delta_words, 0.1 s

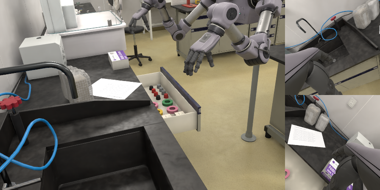R -48 387 1724, 0 100 0, -92 0 -40, 96, tips 15 -12 123, 26 105 124, 5 106 125, -16 106 122, -40 102 103. L 191 387 980, 0 100 0, 92 0 40, 96, tips 15 12 123, 26 -105 124, 5 -106 125, -16 -106 122, -40 -102 103. Base. Camera 1437, -4 44 89, 100 9 0

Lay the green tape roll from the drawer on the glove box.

R right 0 L down 1 tipaway 0 B524545552
